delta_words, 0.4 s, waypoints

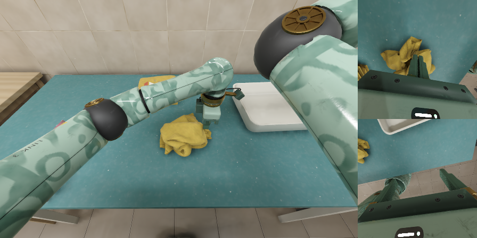R 421 173 196, 0 100 0, 100 0 0, 110. L 100 403 324, 1 100 1, -8 1 -100, 2. Base. Head 0 49. Camera 491, 0 75 66, 100 0 0

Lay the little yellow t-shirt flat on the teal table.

R right 0 L left 2 up 30 near 7 tipnear 1 open 1 B500500499 E500500
